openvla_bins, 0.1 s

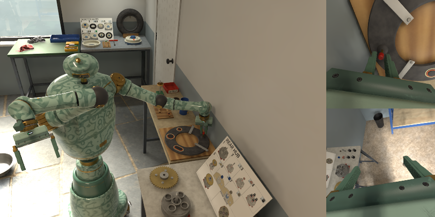R -451 193 921, 36 93 -6, -88 31 -37, 110. L 281 163 1729, 7 82 57, -96 -9 25, 21. Base. Camera 1131, 5 -84 -54

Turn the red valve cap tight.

128 128 128 128 128 128 255 128 128 128 128 127 128 21 128 128 128
